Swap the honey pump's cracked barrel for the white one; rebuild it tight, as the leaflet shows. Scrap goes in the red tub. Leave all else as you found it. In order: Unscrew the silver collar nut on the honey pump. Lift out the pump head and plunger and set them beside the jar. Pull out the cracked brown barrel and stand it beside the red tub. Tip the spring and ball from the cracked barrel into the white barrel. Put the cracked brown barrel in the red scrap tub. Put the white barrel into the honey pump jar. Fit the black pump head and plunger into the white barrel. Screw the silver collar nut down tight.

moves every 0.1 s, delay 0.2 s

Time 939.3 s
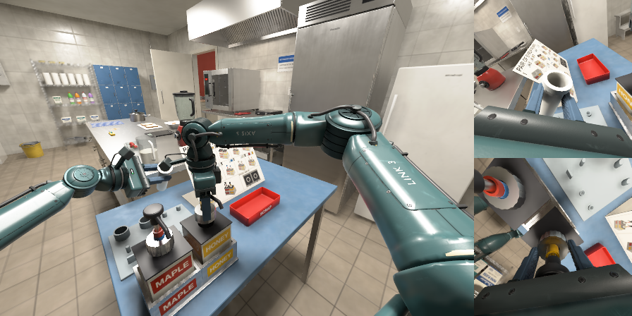C522 R479578345500600500470500595063e552518328 L442564377558529576550561439033e396557261

R500491500500524500500
R500489499500534500500
R500487499500541500500e499486494
R500485500500545500491e498484493
R500482500500542500500e498484492
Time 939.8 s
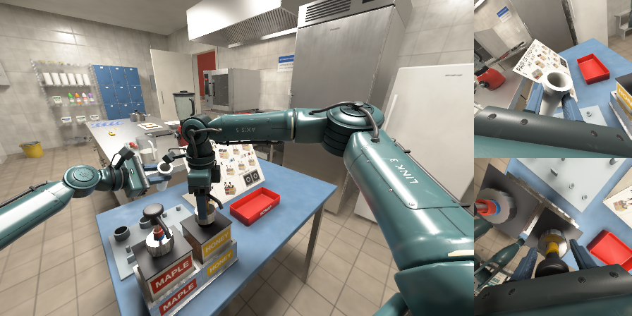C522 R479574344500600500511500599064e552514327 L442564377558529576550561439033e396557261

R500481500500537500488
R500482500500527500500
R500487500499518500460
R501493500500509500460
R500498500500503500460
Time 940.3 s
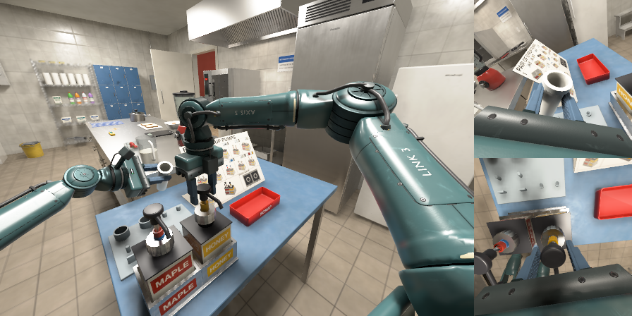C522 R479565345500600500569500573046e551507323 L442564377558529576550561439033e396557261

hold
hold
hold
R500491500
R500481500
